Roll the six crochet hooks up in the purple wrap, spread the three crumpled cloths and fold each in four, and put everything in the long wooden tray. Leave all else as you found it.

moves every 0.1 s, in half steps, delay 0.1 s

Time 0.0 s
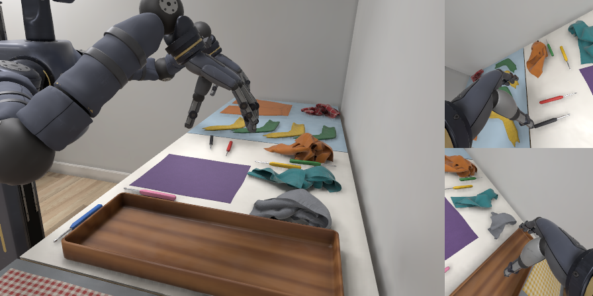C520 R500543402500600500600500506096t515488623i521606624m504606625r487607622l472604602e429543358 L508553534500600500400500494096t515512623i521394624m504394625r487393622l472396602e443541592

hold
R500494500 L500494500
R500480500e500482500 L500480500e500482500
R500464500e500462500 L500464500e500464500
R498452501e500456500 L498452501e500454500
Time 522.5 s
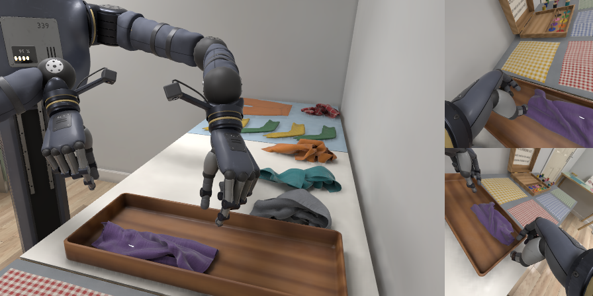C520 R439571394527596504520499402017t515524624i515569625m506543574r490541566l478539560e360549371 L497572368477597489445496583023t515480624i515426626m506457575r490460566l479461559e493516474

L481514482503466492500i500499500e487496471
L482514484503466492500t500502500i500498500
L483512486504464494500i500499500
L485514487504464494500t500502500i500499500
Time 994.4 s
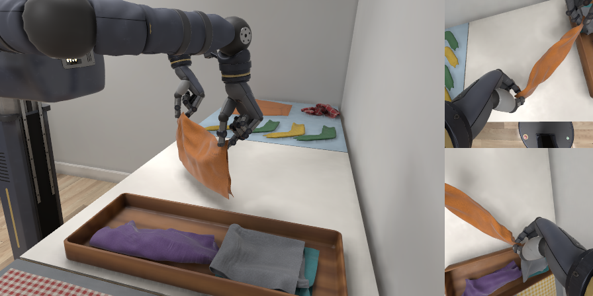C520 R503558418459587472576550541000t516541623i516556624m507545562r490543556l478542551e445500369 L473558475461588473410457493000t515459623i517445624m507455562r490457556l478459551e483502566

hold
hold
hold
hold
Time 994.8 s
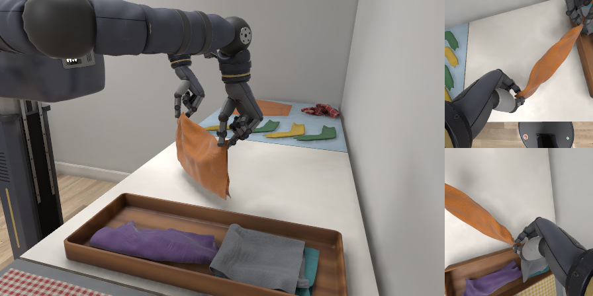C520 R503558418459587472576550541000t516541623i516556624m507545562r490543556l478542551e445500369 L473558475461588473410457493000t515459623i517445624m507455562r490457556l478459551e483502566

hold
hold
hold
R501506502499500503500 L503506501
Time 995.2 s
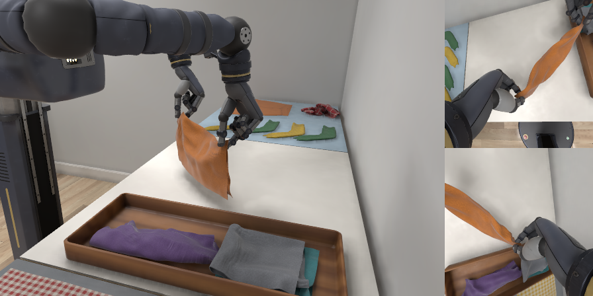C520 R503558418459587472576550541000t516541623i516556624m507545562r490543556l478542551e445500369 L473558475461588473410457493000t515459623i517445624m507455562r490457556l478459551e483502566

R503514503 L503514503501498502500
R507520506499500503500 L506520504500498504500
R511522506499500503500 L511522504501498506500
R511524506499500503500 L514524507502496505500
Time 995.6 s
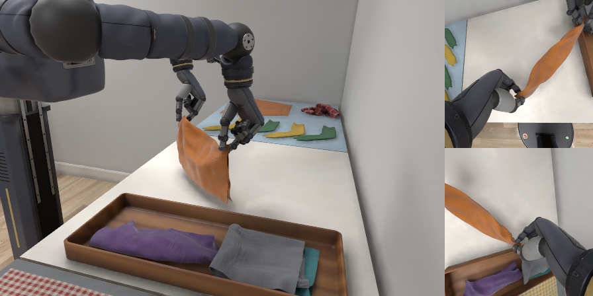C520 R505563419457585471575552541000t516541623i516556624m507545562r490543556l478542551e447503372 L474563476458587473411454491000t515459623i517445624m507455562r490457556l478459551e483504567

R514524507499500503500 L515524509502496504500
R517528510498500501500 L517528510501496506500
R523532514498500501500 L523532512501496506500
R529534516498498501500 L529534516502494505500
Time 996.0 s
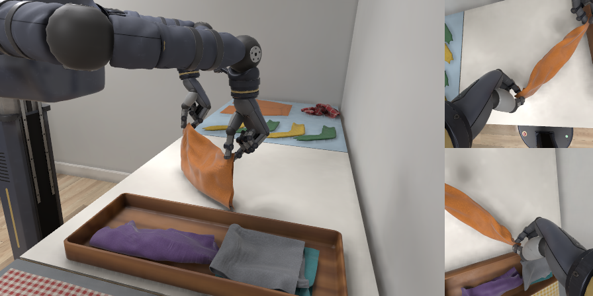C520 R509568421456584470574553540000t516541623i516556624m507545562r490543556l478542551e450506377 L478568478456585472414451488000t515460623i517445624m507455562r490457556l478459551e481507569

R531536517498498501500 L532536519502494505500
R532536519497500499500 L535536520501494506500
R532534519497500499500 L532534519501492506500
R530532518497498499500 L530532518502492505500
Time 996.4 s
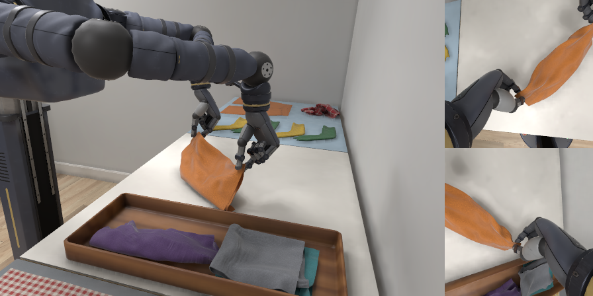C520 R516577426455584468574555540000t516541623i516556624m507545562r490543556l478542551e454510387 L486577482453583470417447483000t515460623i517445624m507455562r490457556l478459551e479510572

R529528516 L529530516502494504500
R529526516 L529526516503494503500
R527526517499500498500 L526524515503494503500
R526524515 L525524513501494502500e500500500
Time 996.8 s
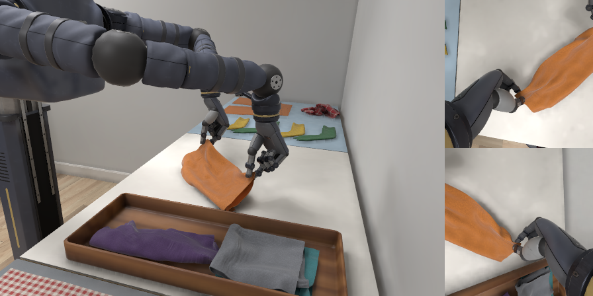C520 R522582429456584467574555540000t516541623i516556624m507545562r490543556l478542551e457514397 L491582485452582470419445479000t515460623i517445624m507455562r490457556l478459551e479512572

R523522512499498498500 L523522514501494502500
R520518511499498498500 L521518513501494502500
R517516510 L517516510501496502500
R517514510497498499500 L517514508501496502500
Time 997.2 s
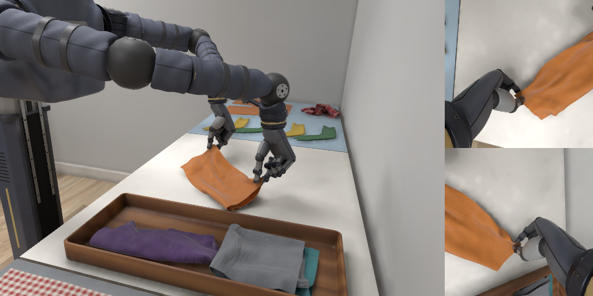C520 R527587431457584466574554540000t516541623i516556624m507545562r490543556l478542551e459517407 L497587488451582469421444475000t515460623i517445624m507455562r490457556l478459551e478512573

R515514509 L515514509501496502500
R512512508 L514512507501496502500
R511510506499500498500 L511510506
hold
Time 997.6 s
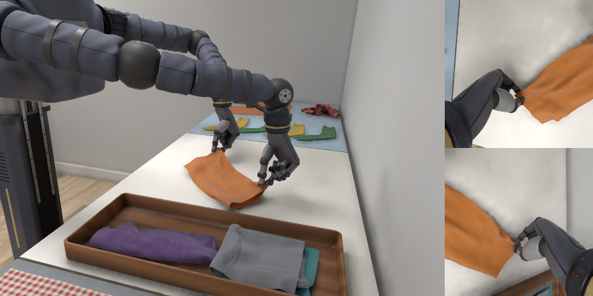C520 R530590433457583465574554540000t516541623i516556624m507545562r490543556l478542551e459518417 L499590489451581468423443473000t515460623i517445624m507455562r490457556l478459551e478513572

hold
hold
hold
R500500500
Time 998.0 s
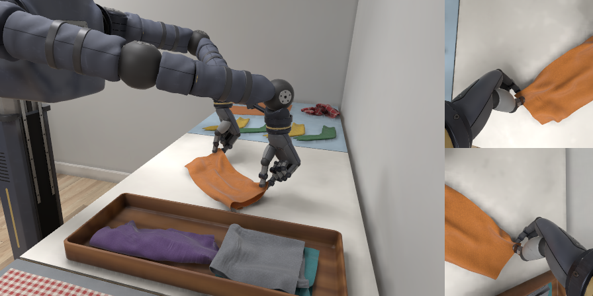C520 R530590433458584465574554540000t516541623i516556624m507545562r490543556l478542551e459519418 L499590489451581468423443473000t515460623i517445624m507455562r490457556l478459551e478513572

R503500503 L503500503
R507500506501500497500 L509500505501498497500
R510500509504500494500 L512500508503498497500
R513502505503500492500 L512502508503498497500
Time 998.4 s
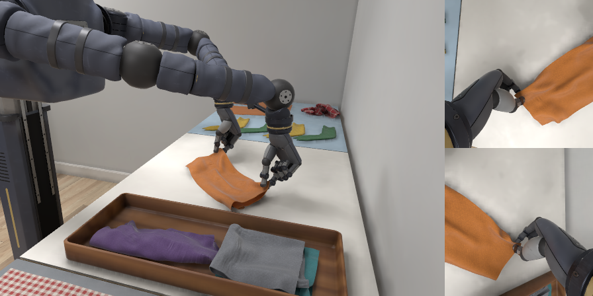C520 R532590434460585466575551541000t516541623i516556624m507545562r490543556l478542551e459519419 L501590491453582468422444472000t515460623i517445624m507455562r490457556l478459551e478513573

R513502505503500492500 L513502505500498496500
R511502506503500492500 L511502506500498496500
R511502506505500491500 L512502508502498495500
R511502506506500493500 L511504506502498495500
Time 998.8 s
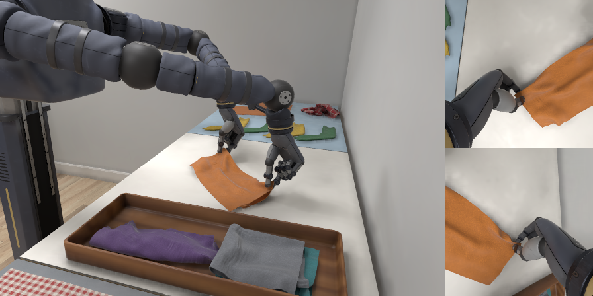C520 R534590435464588468578547542000t516541623i516556624m507545562r490543556l478542551e459519418 L504590492456584468421447470000t515460623i517445624m507455562r490457556l478459551e478513573

R511502506505500491500 L511504506502500495500
R510504507505500491500 L510504507504500494500
R511506504505500491500 L510504507504498494500
R511506506506500489500 L511504504502498495500
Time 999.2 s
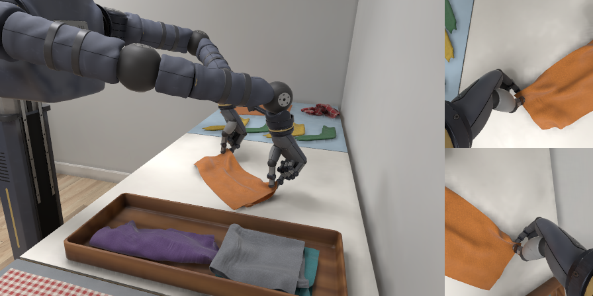C520 R537592437470591472581540544000t516541623i516556624m507545562r490543556l478542551e459520416 L506591493460586470419451468000t515460623i517445624m507455562r490457556l478459551e478514573

R508504503505500491500 L509504505500498496500
R503502501
hold
hold
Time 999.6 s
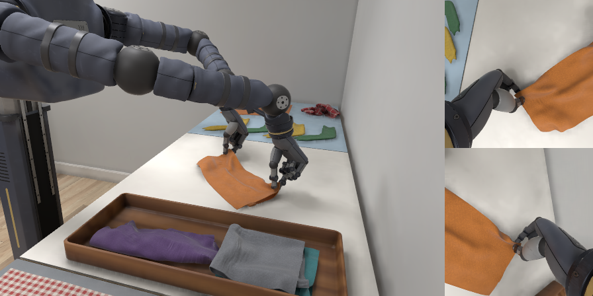C520 R538592437473593474582536544000t516541623i516556624m507545562r490543556l478542551e459521413 L508592494462587470418453468000t515460623i517445624m507455562r490457556l478459551e478514573

hold
R503500501507500495500t501511496i502490496 L503502501504500494500t501488495i502512495m499500501l500500501
R507502501512502493500t500509497i501491497e498498475 L505502502506500489500t501496498i501505498m499500502r500502503l501501503
R508504499514504492500t500505498i501494498m500500502r500499502l500499501 L505502502505500487500t500505500i499497500m500501507r500502508l501502507
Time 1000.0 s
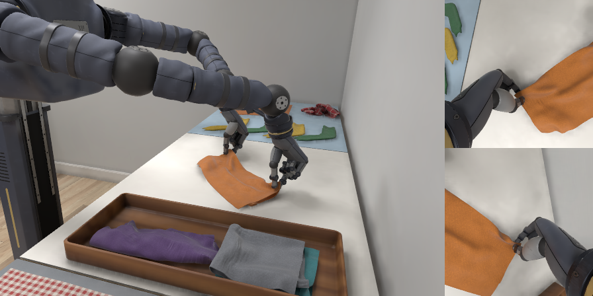C520 R539593438477595479584530546000t516541623i516556624m507545562r490543556l478542551e458521410 L509592495467590472415458467000t515460623i517445624m506455564r490458558l478459553e478514573

R507502501514504492500t499497500i499501500m499499507r500498507l501499503 L506502504505500487500t500508501i499493501m500501510r500502506l500501505
R505502502515502494500t499489501i499507501m499500507r500498506l501497506 L507502506505500487500t499512501i498489501l500501503
R506502504515502494500t499490501m499499509l501498507 L506502504503500488500t500508501i499492501r500500502l500500502
R507504501514502492500t500488501i499510501r500500502 L505504502503500488500t500507500i499494500m500500502
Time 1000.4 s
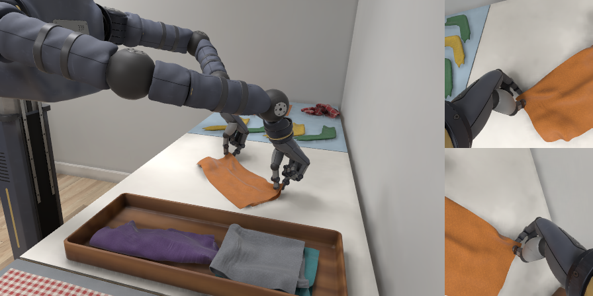C520 R541593439481598489586522547005t515533624i516561625m506544570r490541562l479539556e457522405 L510593496474593475412467466009t515470624i515436625m506456573r490459563l478461557e478514573

R506498499514504492500t500495500i499504500m500499504r500500502 L506498504505502487500t500504500r500500502l501500502
R505478498513510490500t500494500i499506500r500500502 L503478503504510485500t500505500i500496500m500500501r500500502
R502458495510518489500t500497500i500503500r500500502l500500501 L502458504504518485500i500496500l501500501
R499452492510522489500t500495500i500506500r500500502 L501452506502520484500t500504500i500496500e490474517
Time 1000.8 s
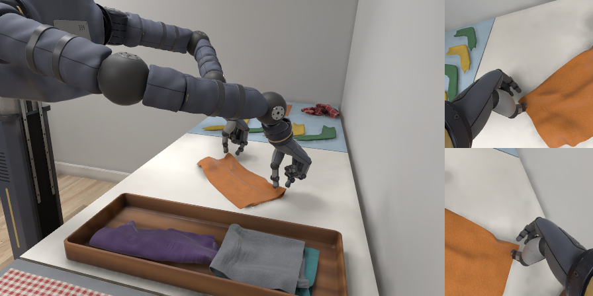C520 R542589439488599499590511541015t515526624i515568625m506543574r490541564l479539559e455522396 L512589497483596479407477471016t515475624i515432625m506456574r490459566l479461559e477513574

R494458492510524489500 L502458505502522484500t500504500i500496500
R490468491509528492500t500496500i500504500 L506468504500528489500
R485474491507532495500t500497500i500503500 L511474504497532493500t500503500i500497500
R475476489507534497500e485476456 L515476504495532493500
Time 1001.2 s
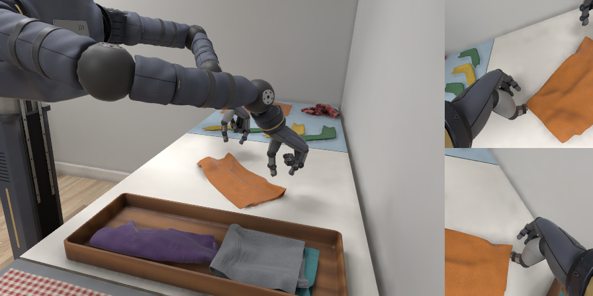C520 R540581437496600508598502519022t515521624i515573625m506543574r490541566l479539560e452518385 L514581498488598482401487494023t515479624i515427625m506456574r490459566l479461559e473508580

R466476487507534497500t500497500i500502500e482476453 L519476503495532493500t500502500i500498500
R456480484507532497500i500502500e477486453 L521478502495532493500
R451482487507532497500t501497500i500503500e477492458 L522482501496532495500t501503500i500498500
R448486490507534497500i500502500e477496462 L524484500496532495500
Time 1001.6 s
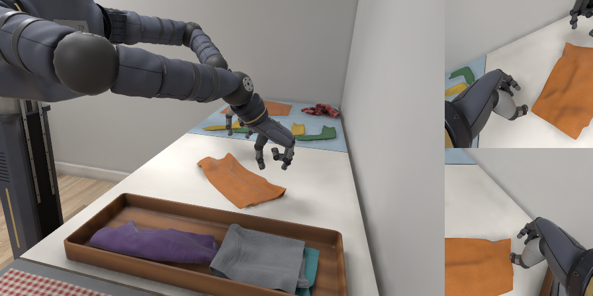C520 R532577434501599513600499497025t515519624i515575625m506543574r490541566l479539560e447514375 L518577498488597481402490516025t515481624i515426625m506456574r490459566l479461559e470506584

R447488495507534497500t500498500i500502500 L525488498495532493500t500503500i500497500
R449492498507534497500 L523492498495532493500
R451496504507532497500t500498500i500501500 L521494497496532495500
R455498511505532498500 L516498493497532497500
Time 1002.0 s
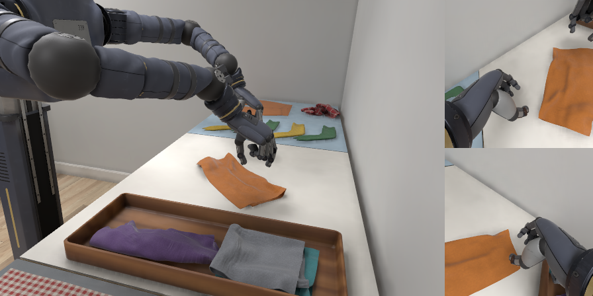C520 R521575434509598517596496472028t515517624i515577625m506543574r490541566l479539560e443516369 L523575498487597481408495539029t515484624i515423625m506456574r490459566l479461559e469504585

R458500514505534498500i500501500 L514500487496534500500t500501500i500499500
R458502518506534499500e508510514 L513502481496534500500
R457504521504534500500t500499500i500501500 L513502475496534500500
R457504526504534500500 L511504469496534500500e525500472
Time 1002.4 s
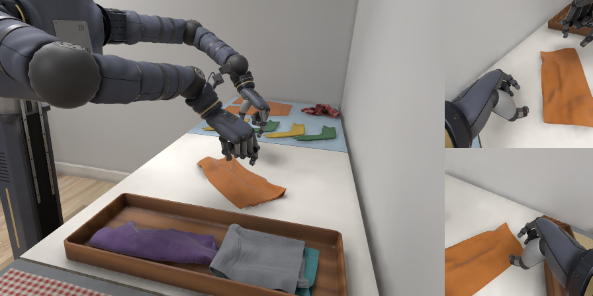C520 R510575439515597518584497446030t515516624i515578625m506543574r490541566l479539560e444519371 L526575493482597482423497564030t515484624i515422625m506456574r490459566l479461559e472505581

R455506531506534499500i500501500 L506504464496534502500t500501500i500499500
R455508533505532498500 L504506459496534502500
R454510535505532498500t500499500i500501500 L501510454496534500500
R454512540506534499500 L502514451496534500500
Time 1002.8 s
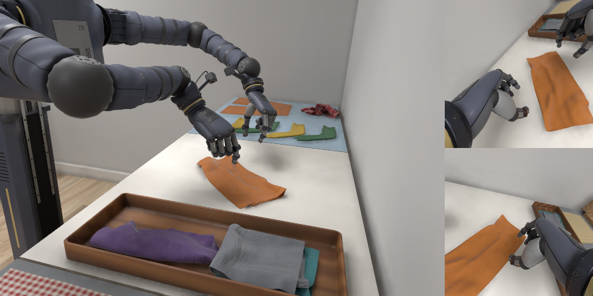C520 R502576445521596518570498428031t515515624i515579625m506543574r490541566l479539560e447525379 L527576485477596484439499580031t515485624i515421625m506456574r490459566l479461559e478508573

R457514541504532500500e516530552 L501514454496532502500
R474510526502520499500 L500508470498520501500
R491504508
hold
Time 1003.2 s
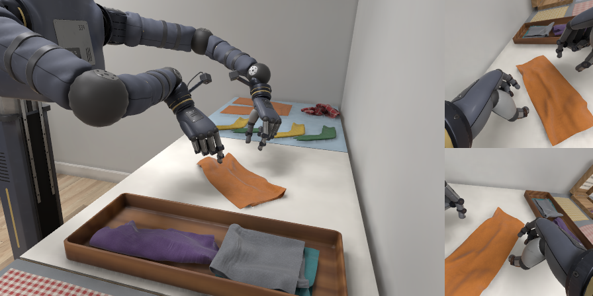C520 R496578450524596517558500418031t515515624i515579625m506543574r490541566l479539560e449529386 L527578478474596486452500588031t515485624i515421625m506456574r490459566l479461559e482511567

hold
L500500500
hold
R502500499
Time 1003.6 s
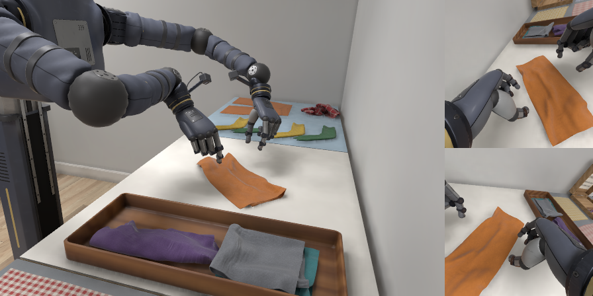C520 R496578450524596517558500418031t515515624i515579625m506543574r490541566l479539560e449529386 L527578478474596486452500588031t515485624i515421625m506456574r490459566l479461559e482511567

hold
R500500500
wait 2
R520520506501502497500 L497522473499500503500
R539538514504506494500 L494542446498498505500
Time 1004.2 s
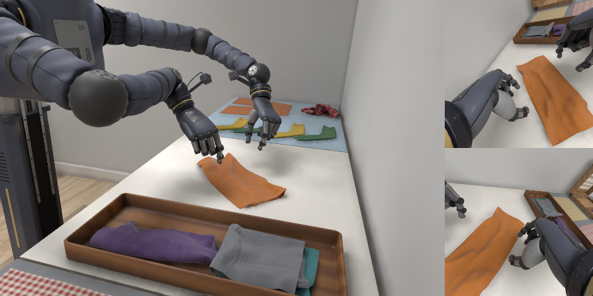C520 R498580451525595517557499418031t515515624i515579625m506543574r490541566l479539560e449530387 L526580476474595486452500588031t515485624i515421625m506456574r490459566l479461559e483513565

R539544514504508494500 L494550441497498508500
R532542512504508494500 L497544453497498508500
R522538510504508494500 L495540469499498507500e509524466
R511538506504506494500 L496536482498498505500e506520473
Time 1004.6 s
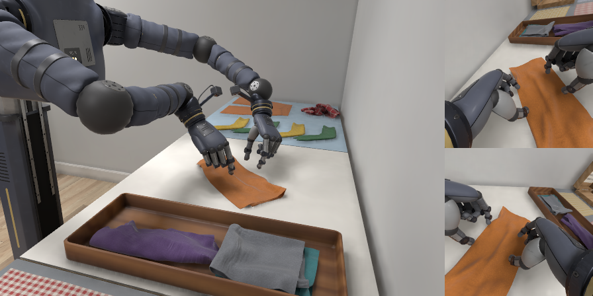C520 R506590454531593518552500414031t515515624i515579625m506543574r490541566l479539560e449536392 L525591465467593484451498587032t515485624i515421625m506456574r490459566l479461559e486519556

R505536502502504495500 L499534492
R502532499e496512506 L498530496
R500522500e499504503 L500520500500500500500
R500512500 L500512500
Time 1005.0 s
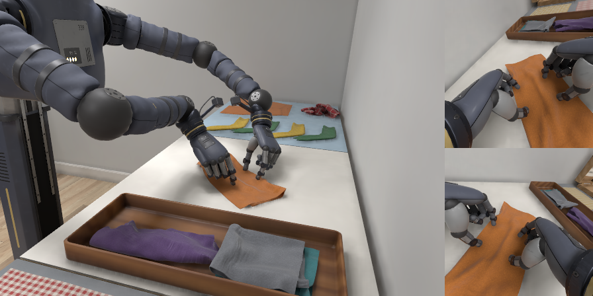C520 R506596454532593518551499414031t515515624i515579625m506543574r490541566l479539560e448538394 L525596464467593483451498587032t515485624i515421625m506456574r490459566l479461559e486523553

R498508501
R497508499 L500504500
Rt499499501
R500508500
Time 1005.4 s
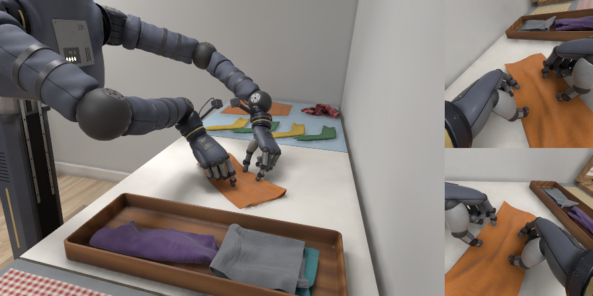C520 R506596454533593519551499414031t516515624i516579625m506543574r490541566l479539560e448538394 L525596464467593483451499587031t515485624i515422625m506456574r490459566l479461559e486523553

Rt499500500 Lt500499500
Rt499507499i500493499m500500499l500500499 Lt500494500i500505500m500500499r500500499
Rt500513498i501487498m500500497r500500497l501500497 Lt501489499i501510499m500500497r500500497l500500497
Rt500518497i501482497 Lt501486498i501513498
Rt500516498i501486498m500500497 Lt501487498i501512498m500500497r500500497l501500497
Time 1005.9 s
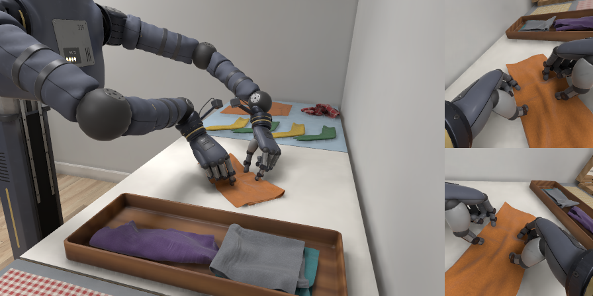C520 R506597454533593519551499414015t517525623i516568624m506543572r490541563l479539557e448539394 L525597464467593483451499587018t516476623i516430624m506456572r490459564l479461557e486523553

Rt499508499i500493499m500500497r500500497l501500497 Lt500493499i500506499m500500497r500500497l501499498
Ri500498500l500500498 L500502500t499498500i499502500l501500498
Rt498497501i499503501m500500499r500500499l500500499 Lt499503501i499498501m500500499r500500499l500500499
Rt498491502i499508502m500500502r500500502l500500502 Lt499507502i499494502m500500502r500500502l500500502
Rt498488502i499511502 Lt499509502i499491502m500499503r500500505l500501504
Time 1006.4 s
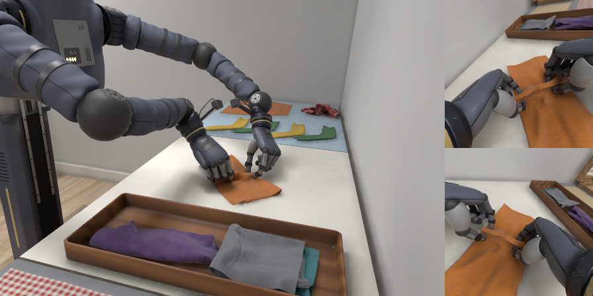C520 R506597454533593518551499414005t517533622i516562623m506543569r490540561l479539555e448539394 L525597464467593483451498587010t516471623i516435624m506456569r490460561l479460555e486523553

Rt498487502i499511502m500500502 Lt499509501m500499503
Rt498489502i499509502m500500502r500500502l500500502 Lt499507501i499492501m500500502r500500502l500500502
Rt498491501i499507501m500500502 Lt499506500i499494501m500500502r500500501l500500501
Rt497492501i499506501m500500503r500500502l500500502 Li499494501
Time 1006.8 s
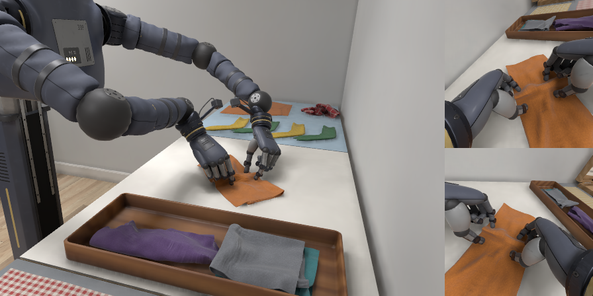C520 R506596454533593518551499414021t516522624i516572625m506543572r491540564l479539558e448539394 L525596464467593483451499587023t515480624i515428625m507456572r490460566l479461559e486523553

Rt498500500i499501500r500500502 Lt500498500i500498500m500501502
Rt499508499i500494499m500500501r500500501 Lt500491499i500505499m500501500r500500499
Rt500515498i501487498m500500497r499500498l500501498 Lt501485498i501511498m500501497r500500497l501499498
Rt500520496i502482496l501500497 Lt501481496i502517497
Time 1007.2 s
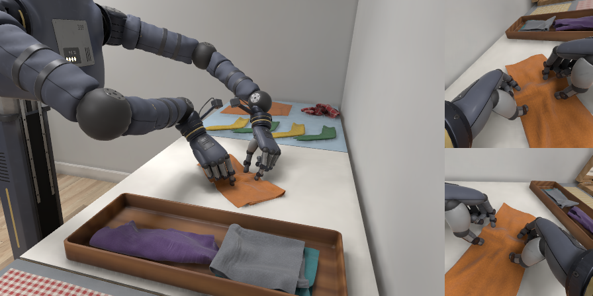C520 R506596454533593519551499414020t516523624i515572625m506543574r491540566l479539559e448539394 L525596464467593483451499587019t515477624i515429625m507457574r490460565l478461559e486523553

Rm500500497r500500497 Lt501485497i502514497m500500497r500500497l501499497
Ri501491498m500500497r500500497l501500498 Li501509498m500500497r500500497
Rt499501500i500499500m500500497l500500498 Lt500497500i500502500m500500497l500500498
Rt499499501i499501501m500500497r500500497l500500498 Lt499500501i499499501m500500498
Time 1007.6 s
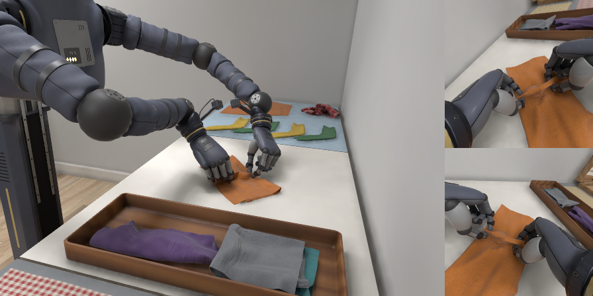C520 R506597454533593518551499414000t517538621i517558622m506543569r490540562l479539556e448539394 L525597464467593483451498587000t516462622i517443622m507457569r490460562l479460556e486523553

Rt499498501i499502501m500500497r500500497l500500498 Lt499505501i499495501m500500502r500500501l501500501
Rt499501500i500499500m500500497l500501498 Lt499508502i498493502m500501504r500500504l500501503
Rt499501500i500499500m500500497r500501497l500501498 Lt499508502i498493502
Rt500505499i501495499m500501498r500501498 Lt499502501i499496501m499499504r500500503l500501503
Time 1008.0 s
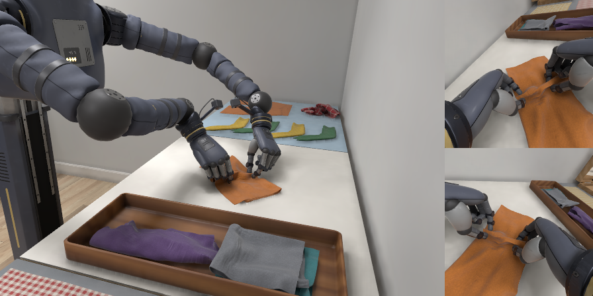C520 R506597454533593518551499414000t517538622i517559623m506543565r490540559l479540553e448539394 L525597464467593483451498587005t516468623i516438624m507458571r490460564l479461558e486523553

Rt500509498i501491498l500501499 Lt500493499i501503500m499499501r500499500l500499500
Rm500501499r500501499l500501499 Lt501486496i502510497m500499498r500500497l501499498
Rm500501499l500501499 Lt501486495i502512496m500500497
Rt500510497i501490497l500501499 Lt500488496i501511496m500500497r500500497l501500498
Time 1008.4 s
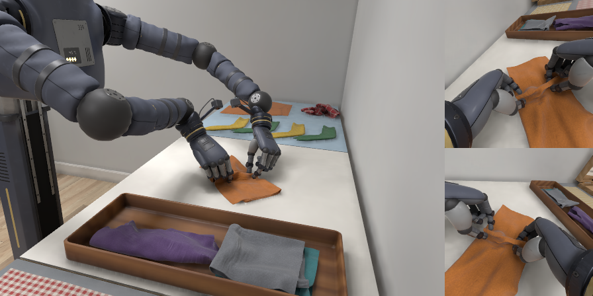C520 R506597454533593518551499414000t516539622i517557623m506544564r490541557l478541552e448539394 L525597464467593483451498587000t517461622i517443623m506457571r490460563l479460557e486523553

Rt500509497i501491497r499501499 Lm500500497r500500497l500500498
Rt500511497i501490497 Li501508498m500500497l500500498
Rt501511496i502489496r500501499 Lm500500497r500500497l500500498
Lt501490496i501509497m500500497l500499498
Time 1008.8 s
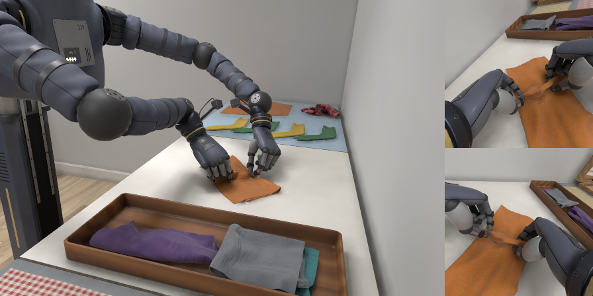C520 R506596454533593518551499414000t516539623i516557624m506545563r490542556l478542551e448539394 L525597464467593483451498587000t516460622i517444623m506457567r490460560l479460555e486523553

Rt501512496i502488496 Lt501489496i501509497m500500497r500499497l500499498
Lm500500497l500499498
Lm500499498l500499498
Rt501513496 Lm500499498r499499499
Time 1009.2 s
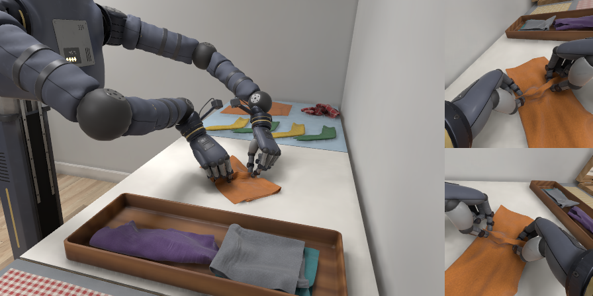C520 R506596454533593518551499414000t516539623i517557624m506545563r490543556l478542551e448539394 L525597464467593483451498587000t516461622i516444623m506455563r490458557l478458551e486523553

Ri502488495 Lt501488496m500499499
Li502509497r499499499
Ri502487495 Li502510497r500499499
hold
R499504498t500513495i501487495 L500502500t501488496
R499490498 L500488500i501511496
R501474497 L500470500
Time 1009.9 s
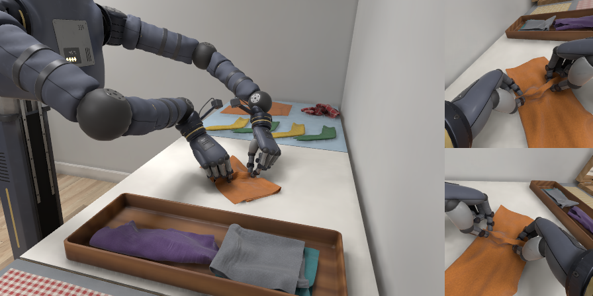C520 R506596454533593518551499414000t516540623i516557624m506545563r490543556l478542551e448538394 L525596464467593483451498587000t516459623i517444624m506455563r490457556l478458551e486523553

R501460497500498500500 L500458500t501488496
R499454498 L498454501498500501500
R497452499500498500500e509474492 L500452500
R498454501498498501500e510472493 L500452500t501487495i502512496
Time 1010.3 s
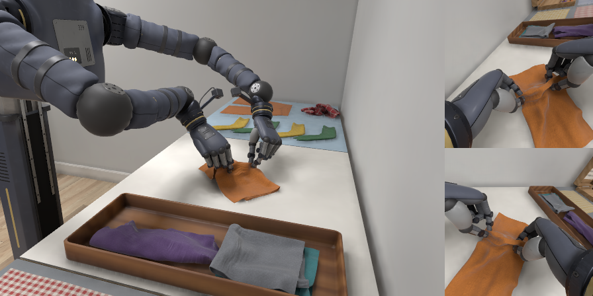C520 R506585454532593519552499415000t515540623i516557624m506545563r490543556l478542551e449534392 L525585464467593482451499587000t516459623i516443624m506455563r490457556l478458551e486518556

R502452499497496499500e509474492 L500452500497500499500
R501450497e507476490 L500452500e501472513
R500448496499496498500e506474489 L499448498497500499500i502513495e502468510
R501444493497494499500e505470487 L498442495497498499500
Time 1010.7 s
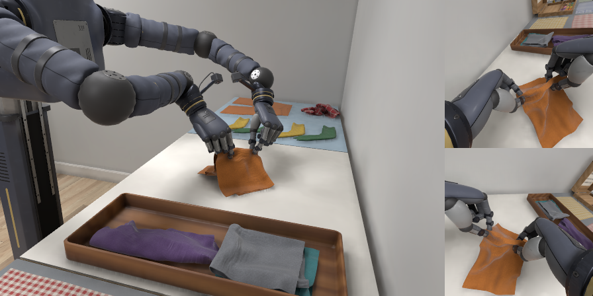C520 R506575453533593519554498416000t515540623i516557624m506545563r490543556l478542551e451528390 L525575464468593481451501587000t516459623i516444624m506455563r490457556l478458551e486512558

R500442491497492499500e504468483 L497442493497496499500
R503440486497490497500e502464479 L499440492497494497500
R504442483497490497500e500464476 L499442492497492497500
R503446481495490498500 L500446489495492498500
